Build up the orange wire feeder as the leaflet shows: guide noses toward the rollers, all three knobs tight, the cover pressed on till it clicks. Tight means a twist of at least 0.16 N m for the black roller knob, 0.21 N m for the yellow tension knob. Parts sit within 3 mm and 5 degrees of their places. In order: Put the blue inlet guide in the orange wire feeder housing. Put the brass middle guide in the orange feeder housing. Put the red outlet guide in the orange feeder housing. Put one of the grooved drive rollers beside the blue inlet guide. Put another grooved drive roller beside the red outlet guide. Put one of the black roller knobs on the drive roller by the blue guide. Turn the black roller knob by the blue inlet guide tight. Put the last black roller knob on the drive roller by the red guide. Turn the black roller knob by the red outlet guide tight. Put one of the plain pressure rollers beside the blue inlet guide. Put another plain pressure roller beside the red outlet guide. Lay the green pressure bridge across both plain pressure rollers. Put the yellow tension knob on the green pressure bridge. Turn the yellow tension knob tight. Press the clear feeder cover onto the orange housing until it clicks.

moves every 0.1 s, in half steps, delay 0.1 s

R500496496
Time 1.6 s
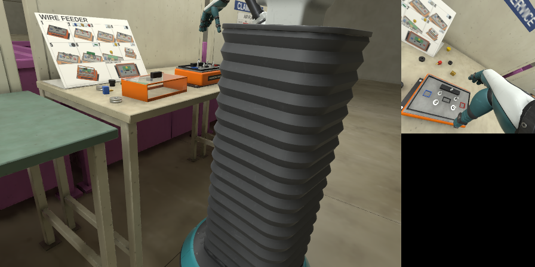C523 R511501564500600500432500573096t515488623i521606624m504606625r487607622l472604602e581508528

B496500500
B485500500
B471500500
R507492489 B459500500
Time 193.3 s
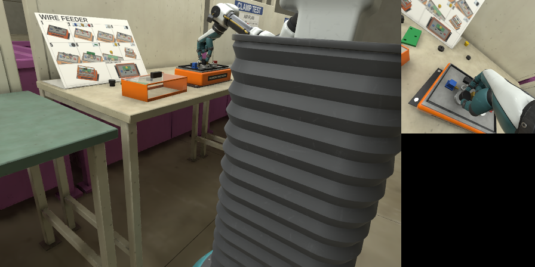C523 R507533554499600499427500568010t515529624i515565625m507545563r490541557l478541552e573513481

R502496498502532498500r500502499
R504496498500532498500
R504496500500530498500
R504496500500528498500
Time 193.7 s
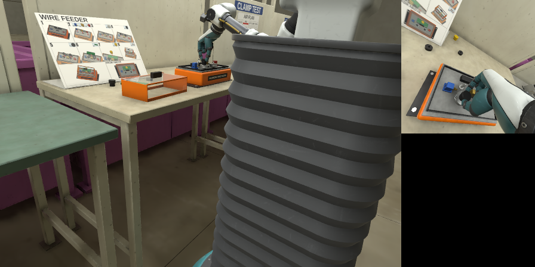C523 R506533554500600500444500583010t513530624i515565625m507545563r490543556l478541551e568514478

R504496498500522498500t507529488
R504496498500516498500
R504496498500512498500
R506496499500510498500t509529488
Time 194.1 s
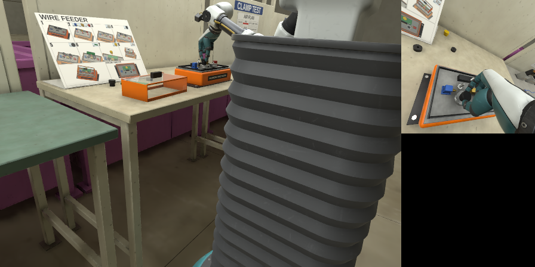C523 R506533554500600499456500590010t511529623i515564625m507545563r490543556l478541551e565515476

R506496499500512500500
R506496499502512498500
R506496499502512498500t510530488
R504496498500512498500
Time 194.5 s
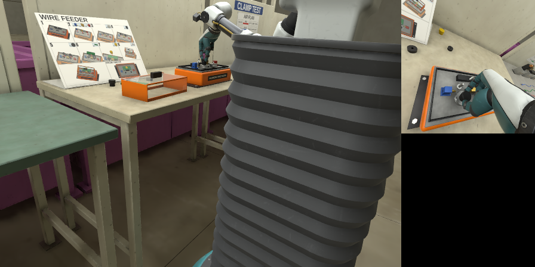C523 R506533554499600500463500593010t511529623i516564625m507545563r490543556l478541551e564515475

R504496498500512498500
R506496499500512498500
R506496499500512498500t511530488
R506496499500512498500
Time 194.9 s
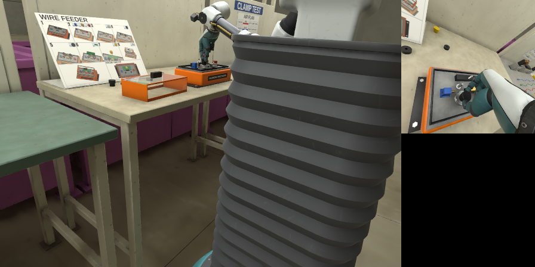C523 R506533555500600500470500595010t511529623i516564625m507545563r490543556l478541551e562515474

R500496496500498500500
Rt512530488
hold
hold
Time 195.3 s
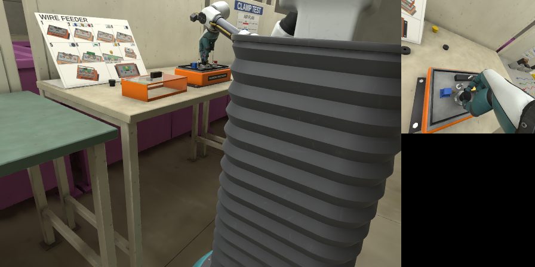C523 R506533554499600500469500595010t512529624i516564625m507545563r490543556l478541551e562515474

hold
R502496496500504498500t513530488i505471488
R502496496500506498500
R502496496500506498500
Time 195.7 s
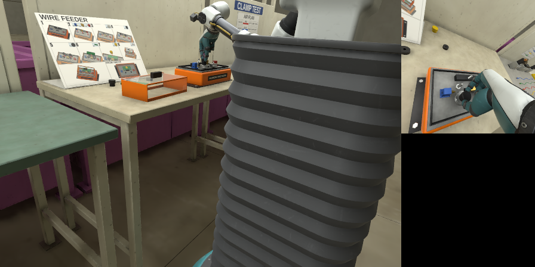C523 R506533555500600500471500596010t512529624i516564625m507545563r490543556l478541551e562515474

R500496496500506498500
hold
hold
Rt511523492i503478492
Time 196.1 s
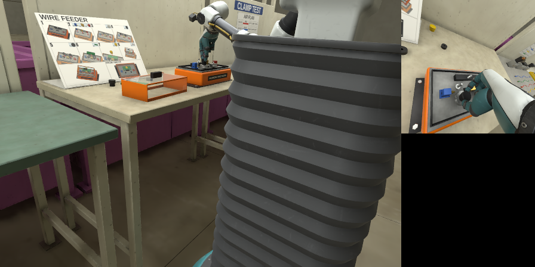C523 R506533554501600500472500596012t512528624i517565625m507545563r490543556l478541551e561514474

Rt504508498i501492498
R500494496t500499500i500501500
R500490496t500497500i499503500
R500474498t500495500i499504500
R498456498500498500500t502488500i499512500m500499505r500498503l500499502
R483446492500486500500t502490501i499510500m499499506l501498505
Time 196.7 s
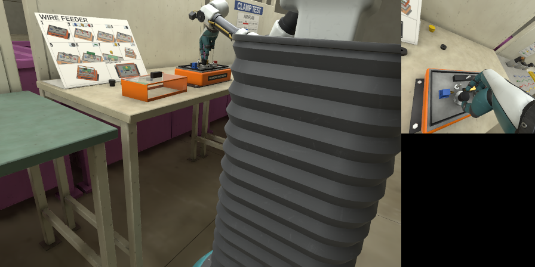C523 R506528554501600500471500596025t513520624i516575626m507544565r490542558l478541553e560513475

R465448485500476500500t502494501i499506500m499500506r500498507l500499504
R451460482500468500500m500500506r500500504
R449476482500466500500t501500500i500499500m500500505r500500503l500500502
R451490484500466500500t501501500r500500502
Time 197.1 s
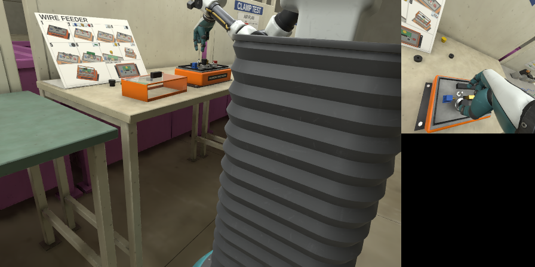C523 R496521551501600500450500587029t514516625i515577626m506544573r490541563l478540557e554510476

R451492484502464500500m500500502r500500502
R451494482500464500500r500500502l500500502
R449494482500464502500r500500502
R451498482500466502500l501500501
